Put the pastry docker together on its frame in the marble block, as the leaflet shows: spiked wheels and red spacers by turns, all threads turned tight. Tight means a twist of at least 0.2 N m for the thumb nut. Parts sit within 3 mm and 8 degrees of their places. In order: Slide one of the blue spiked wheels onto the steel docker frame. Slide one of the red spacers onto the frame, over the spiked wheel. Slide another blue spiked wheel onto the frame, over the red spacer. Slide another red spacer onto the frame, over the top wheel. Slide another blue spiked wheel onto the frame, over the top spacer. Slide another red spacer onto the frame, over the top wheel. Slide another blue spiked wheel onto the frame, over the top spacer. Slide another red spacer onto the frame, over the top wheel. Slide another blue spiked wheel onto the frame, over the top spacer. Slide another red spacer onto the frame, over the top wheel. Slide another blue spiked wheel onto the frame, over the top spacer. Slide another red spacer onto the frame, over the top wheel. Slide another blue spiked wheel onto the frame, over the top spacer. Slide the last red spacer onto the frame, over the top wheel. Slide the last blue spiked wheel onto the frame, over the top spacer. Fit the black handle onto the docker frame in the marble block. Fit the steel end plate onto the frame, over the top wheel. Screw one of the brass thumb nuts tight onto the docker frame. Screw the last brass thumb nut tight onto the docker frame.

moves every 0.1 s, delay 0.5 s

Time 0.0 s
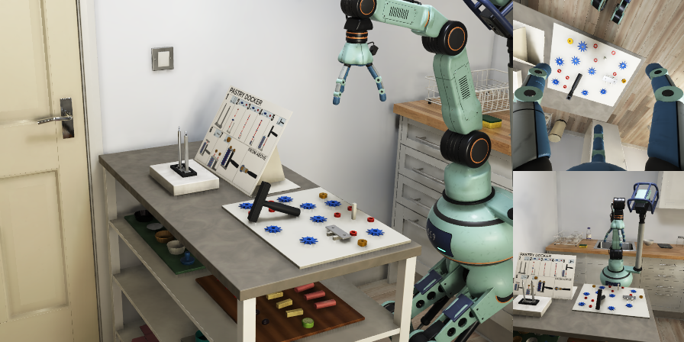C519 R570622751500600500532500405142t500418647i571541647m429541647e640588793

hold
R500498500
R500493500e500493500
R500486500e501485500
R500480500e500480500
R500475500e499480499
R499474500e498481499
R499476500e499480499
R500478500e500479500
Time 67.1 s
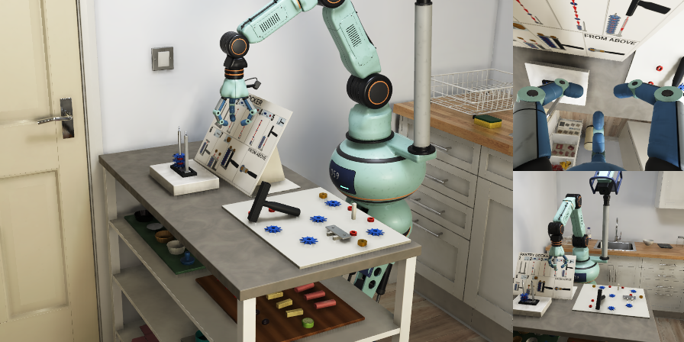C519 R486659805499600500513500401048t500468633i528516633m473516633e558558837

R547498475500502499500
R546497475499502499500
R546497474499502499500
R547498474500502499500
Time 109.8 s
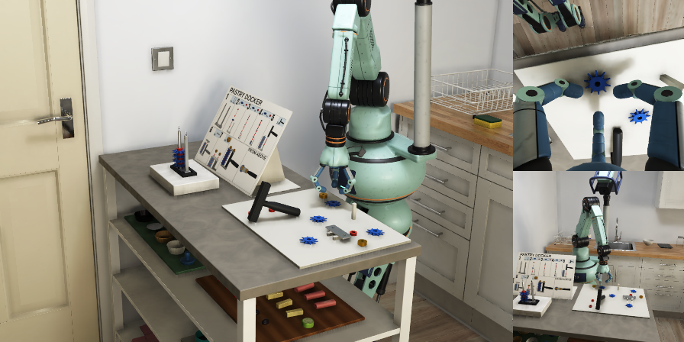C519 R560704771500600501479501402047t500468632i527516632m473516632e573563810

R500500500
hold
hold
R500506499
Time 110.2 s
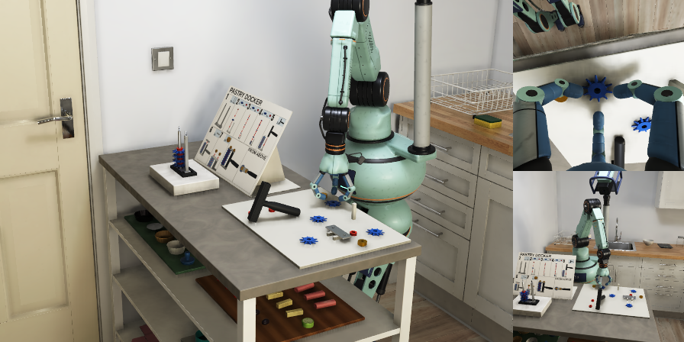C519 R560708771500600500479500402047t500468632i527516632m473516632e571566806

R501513499500499500500
R501514500
R501511500
R500506500
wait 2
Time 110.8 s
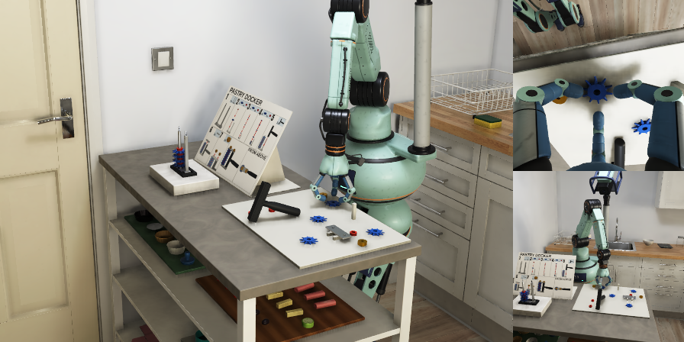C519 R560710770500600500480500402047t500468632i527516632m473516632e570567805

Rt500505500i495497500m505497500
Rt500500501i499499500m501499500
Rt500502500i496498499m504498499
Rt500502499i497498498m503498498
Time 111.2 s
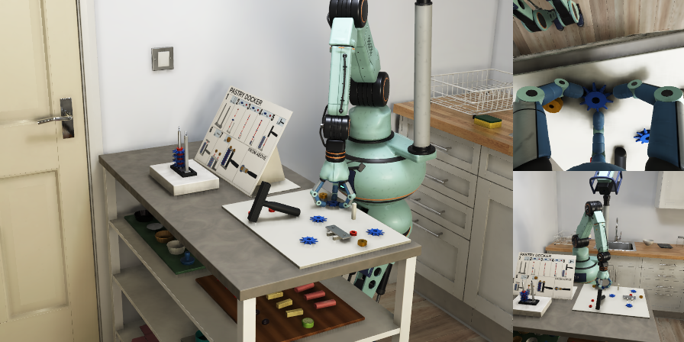C519 R561713770500600500480500402047t500468632i527516632m473516632e569570801

R500499500i496498498m504498498
R500490500t500504498i495497498m505497498
R500478500t500504499
R500464500i495497499m505497499
R500454500t500505498i494497498m506497498
R500448500i494496497m506496497
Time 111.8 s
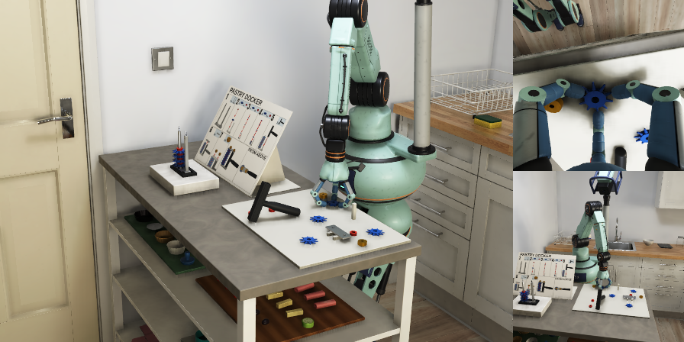C519 R561713770500600500480500402043t500470633i525514632m475514632e569570801

R499445500t500506497i493496496m507496496
R499446500
R500446499t500507497i491495496m509495496
R499451499
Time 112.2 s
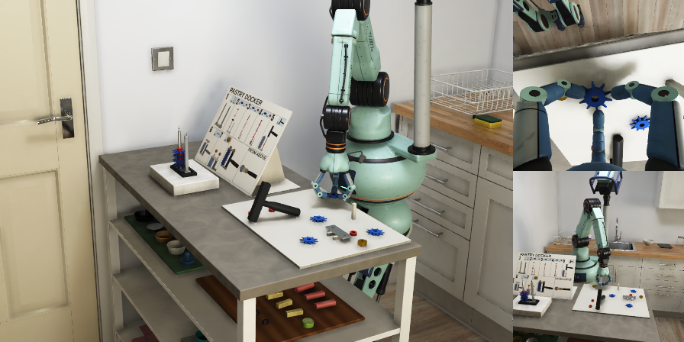C519 R561704770500600500480500402040t500471633i524514632m476514632e572564809

R497458501
R491466504
R484471507
R476479510
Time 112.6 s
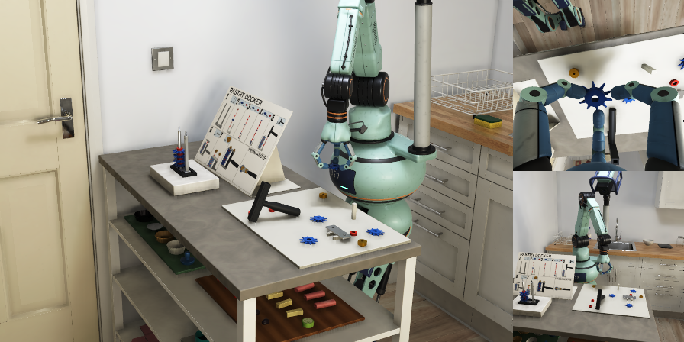C519 R560680771500600499480499402040t500471632i524514632m476514632e579554827

R470486514501499500500
R462492517500497500500
R457497520500496500500
R452501523501495501500
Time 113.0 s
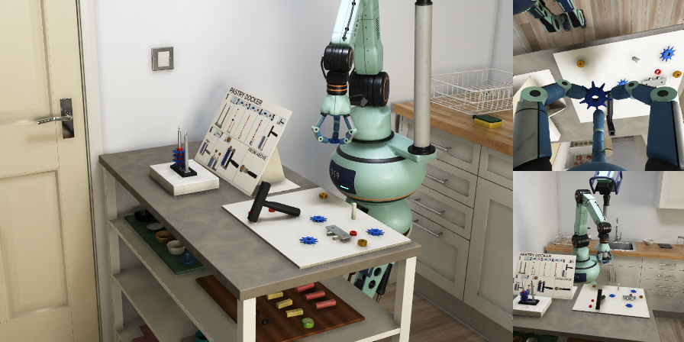C519 R559661771500600500480500402040t500471632i524514633m476514632e584550839

R451503523501495501500
R450503523500495501500
R449503524500494501500
R449503525501494501500
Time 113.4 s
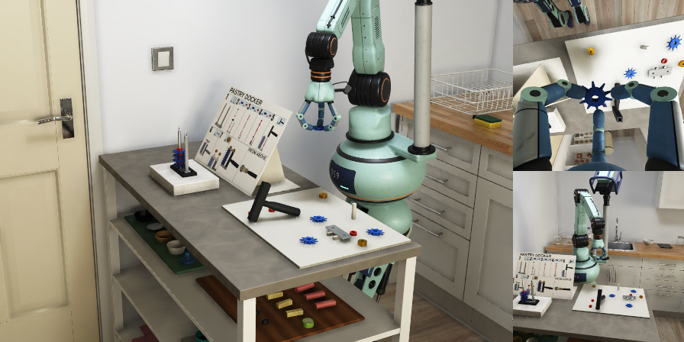C519 R546654777501600499482500402040t500471632i524514633m476514632e584550843

R449503524501495501500
R450503523501495501500
R449503524501495501500
R450503524500495501500
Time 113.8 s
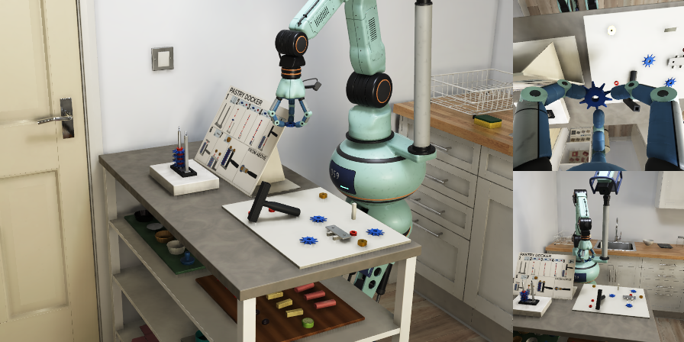C519 R524654787501600499490499401040t500471632i524514633m476514632e578551841

R449503524500494501500
R450503523501494501500
R449504523501495501500
R449504524500495501500
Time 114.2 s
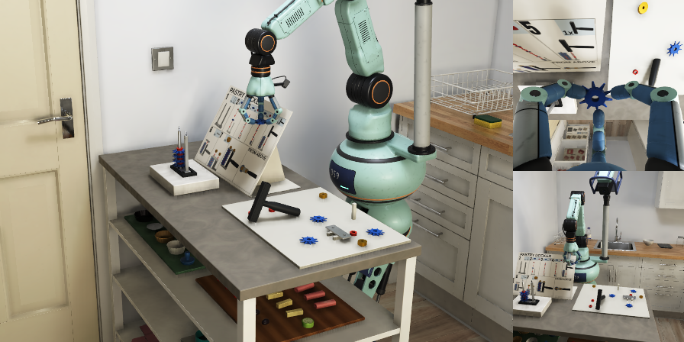C519 R502655797501600500498500400040t500471632i524514633m476514633e567554838

R449503524500495501500
R450503523500495501500
R451504523500495501500
R452503522
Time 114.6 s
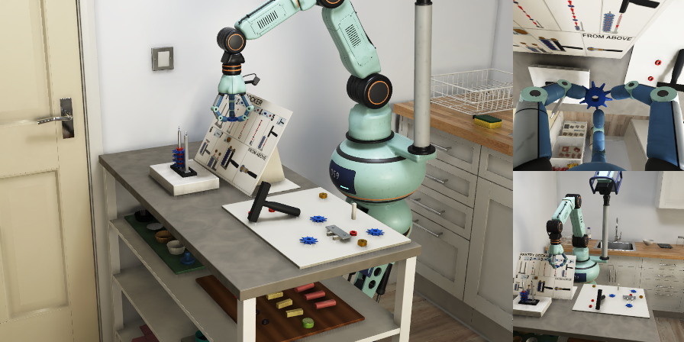C519 R480656807501600500507500400040t500471632i524514633m476514633e553561837

R457503520500498501500
R469503515
R481502509
R490500504
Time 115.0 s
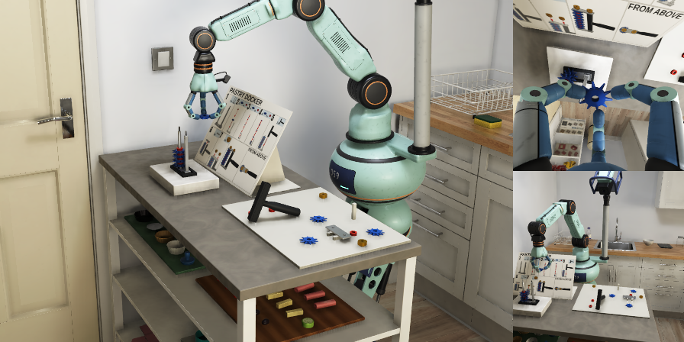C519 R457657817501600500515499401040t500471632i524514633m476514633e537571838

R496500501
R498500500
hold
hold
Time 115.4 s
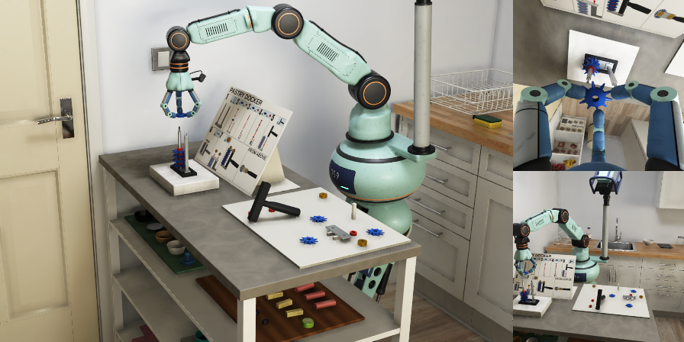C519 R439659826501600499519499402040t500471632i524514633m476514633e523585841

hold
hold
R503508502
R505517504500501500500
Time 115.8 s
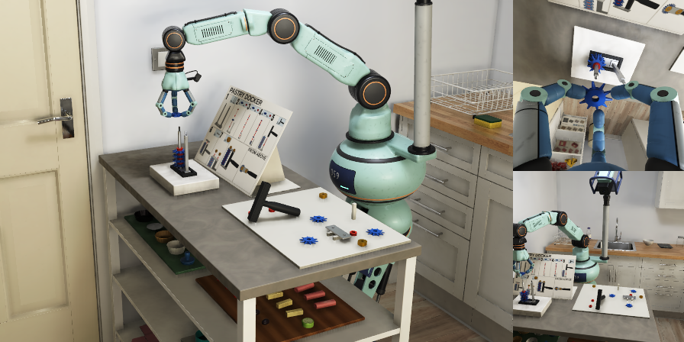C519 R436658827500600500519500402040t500471632i524514633m476514633e521588841

R505524505
R504526504500501500500
R503522502
R502516500
R500514500
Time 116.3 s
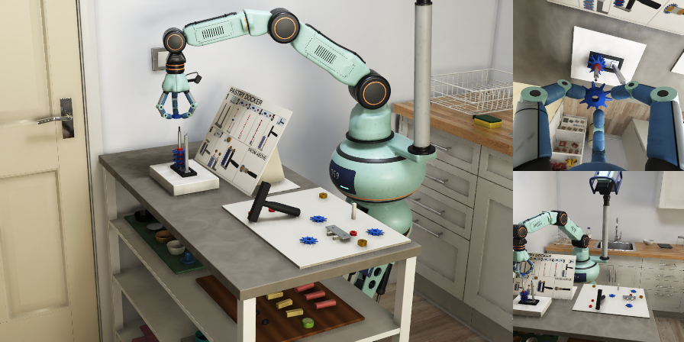C519 R437661827500600500518500402040t500471632i524514633m476514633e521588841

R500516500
R500522500
R500526500
R500525500
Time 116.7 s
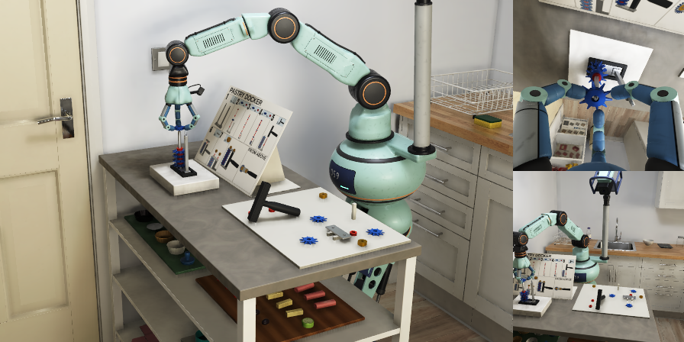C519 R438671829500600500517500401040t500471632i524514633m476514633e521588842

R500517500
R500508500
hold
hold
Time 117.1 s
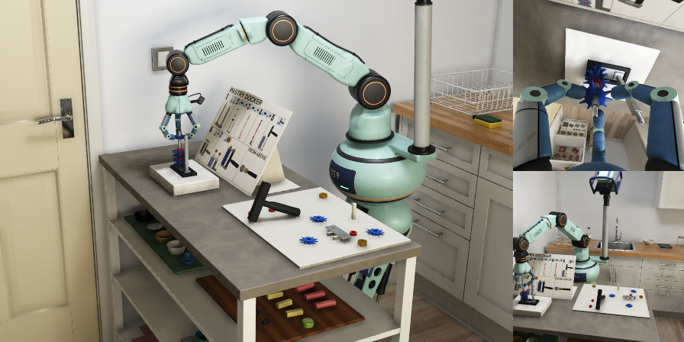C519 R438680829500600500517500401040t500471632i524514633m476514633e520590841

hold
Rt500504498i494496497m506496497
Rt500500499i499499499m500499499
Rt500497500i503501500m497502500
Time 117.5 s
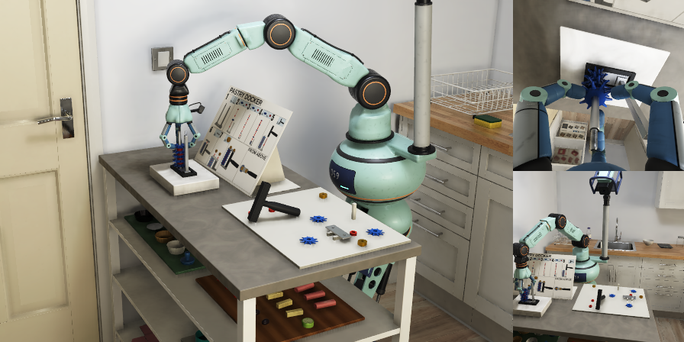C519 R438686829500600500517500401040t500471632i524514633m476514633e518592841

Ri504502500m496502500
Rt500497500
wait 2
R500499500
R500490500
R500480500t500500501
R500469500
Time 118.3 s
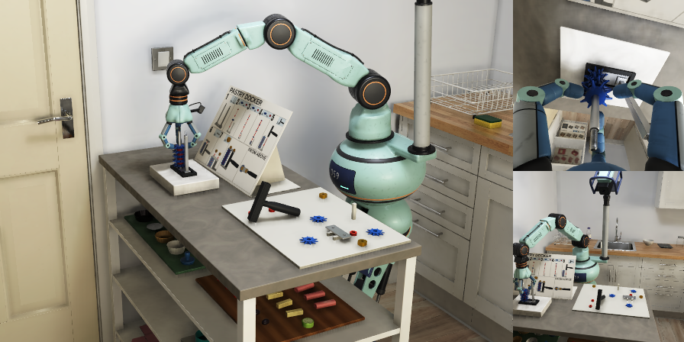C519 R438686829500600500517500401047t500468632i527516633m473516633e518592841

R501463499
R504465496
R508473492
R514481486
R520490481
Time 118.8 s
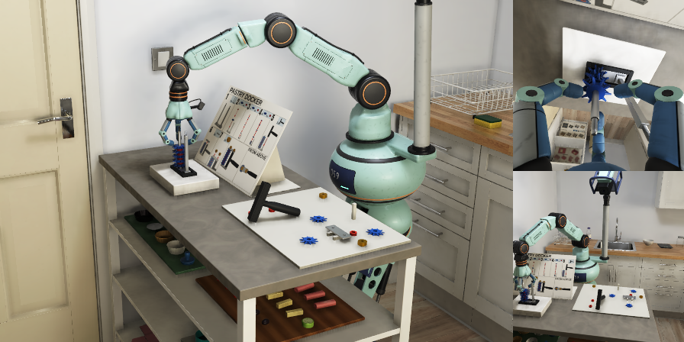C519 R438681829500600500517500401048t500468632i528516633m473516633e519591841

R525500475
R529509471
R533515467500499500500
R536518465
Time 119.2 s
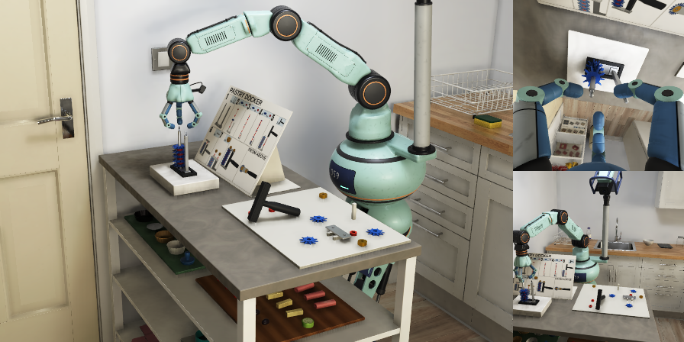C519 R440667827500600500517500401048t500468633i528516633m473516633e523585841

R535518466
R536519465500499499500
R536519465
R535519466500499500500
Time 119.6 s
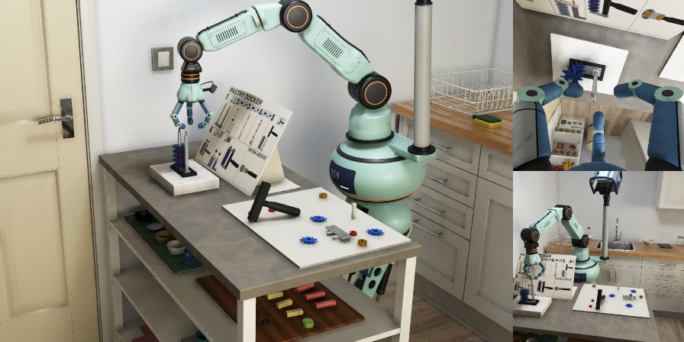C519 R451666817500600500517500401048t500468633i528516633m473516633e531577837

R535519466
R535519466499499500500
R536519465
R535519465500499499500
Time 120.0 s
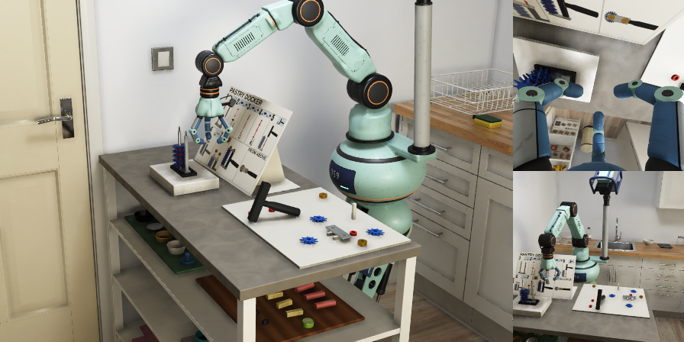C519 R467675802500600500518500402048t500468633i528516633m473516633e538573831

R535519465500499499500
R535520466
R535521467499499500500
R533523468
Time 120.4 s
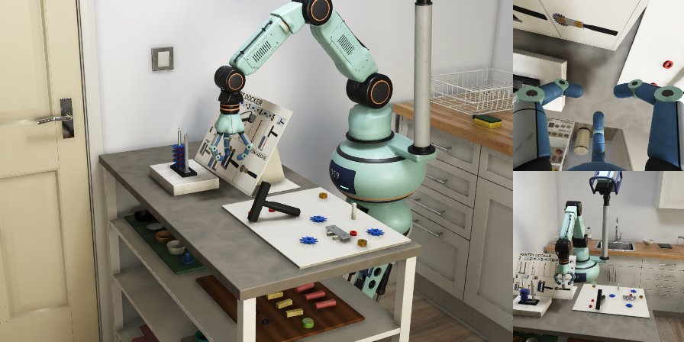C519 R483683787499600500520500402048t500468633i528516633m473516633e544571824

R528525472
R521526479
R513522488
R506516495
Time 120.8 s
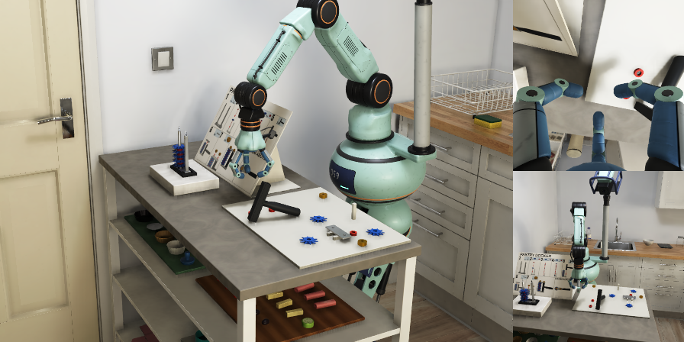C519 R499692772500600501521501402048t500468633i528516633m473516633e548573815

R502509498
R500504499
hold
hold
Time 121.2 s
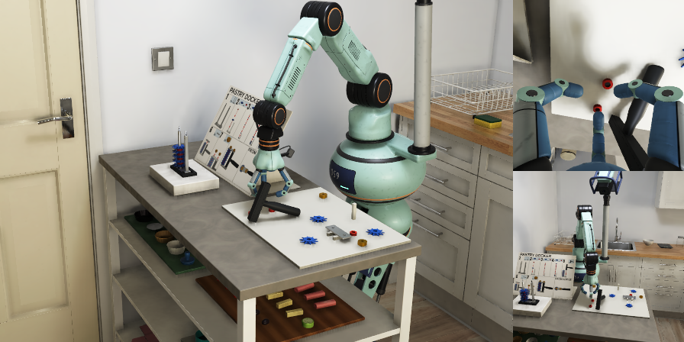C519 R511703760500600500521500402048t500468633i528516633m473516633e550578806

hold
R501502501t500505500i496498500m504497500
R501504501
R500505501i496497500m504498500
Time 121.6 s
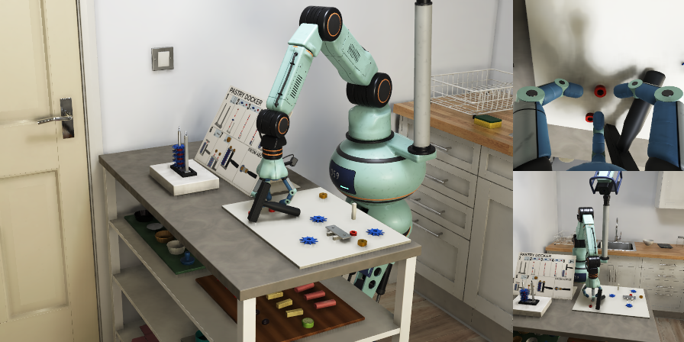C519 R513708758500600500521500402048t500468633i528516633m473516633e549580803

R500506501t500506500i496497500m504498500
R500506501i496497500m504498500
R500505500t500502499i498499499m502499499
R500505500t500503497i495498497m505497497
R500505500t500499499i498499499m502499499
